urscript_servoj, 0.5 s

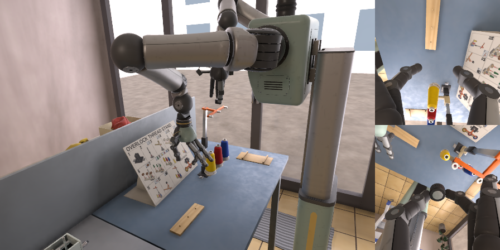R joints 123 8 -95 133 -68 22 -86, 297 10 458, 3 -1 -100, 55 -83 2, 21, tips 0 -20 144, 23 84 143, 0 19 146, -23 78 145. L joints 96 43 -122 131 -66 -14 -6, 356 202 247, 0 0 -100, 100 1 0, 54, tips 0 37 145, 23 -102 129, 0 -35 147, -23 -103 129. Torso joints 930. Base. Camera -131 943 701, 51 -80 -33, -85 -52 -5
servoj([2.1501, 0.1435, -1.6622, 2.3233, -1.1830, 0.3911, -1.4956]) # right
rq_move(213) # right
set_thumb([0.000, -0.020, 0.144]) # right
set_index([0.023, 0.084, 0.143]) # right
set_middle([0.000, 0.019, 0.146]) # right
set_ring([-0.023, 0.078, 0.145]) # right
servoj([1.6729, 0.7541, -2.1272, 2.2816, -1.1490, -0.2497, -0.1115]) # left
rq_move(146) # left
set_thumb([0.000, 0.037, 0.145]) # left
set_index([0.023, -0.102, 0.129]) # left
set_middle([0.000, -0.035, 0.147]) # left
set_ring([-0.023, -0.103, 0.129]) # left
set_torso([0.930])
set_base([0.000, 0.000, 0.0000])

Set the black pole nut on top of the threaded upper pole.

servoj([2.1434, 0.4003, -1.8553, 2.2567, -1.2185, 0.3302, -2.2248]) # right
rq_move(242) # right
set_thumb([0.000, 0.003, 0.134]) # right
set_index([0.023, 0.089, 0.139]) # right
set_middle([0.000, -0.016, 0.127]) # right
servoj([1.6731, 0.7560, -2.1280, 2.2833, -1.1487, -0.2514, -0.1118]) # left
rq_move(145) # left
set_index([0.023, -0.103, 0.130]) # left
